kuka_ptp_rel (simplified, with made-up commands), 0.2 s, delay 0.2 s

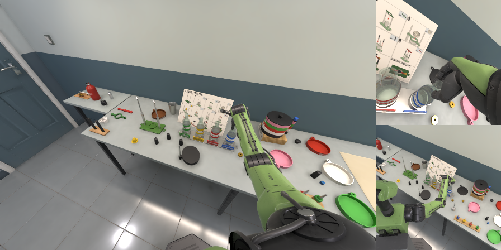R joints 37 31 64 -77 43, 610 -502 200, 0 0 -100, 55 -83 0, 21, tips 15 26 124, 24 61 126, 6 63 125, -10 43 56. Torso joints 883. Base. Camera 128 -25 783, 69 -22 -69, -30 -95 0

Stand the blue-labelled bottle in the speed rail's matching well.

PTP_REL {A1 0.65, A2 0.48, A3 1.69, A4 -2.69, A5 0.18}
GRIP(30.4)
SET_thumb({thumb_x 0.0, thumb_y -2.8, thumb_z 0.2})
SET_index({index_x 0.7, index_y 3.1, index_z 0.3})
SET_middle({middle_x -0.1, middle_y 3.7, middle_z 0.3})
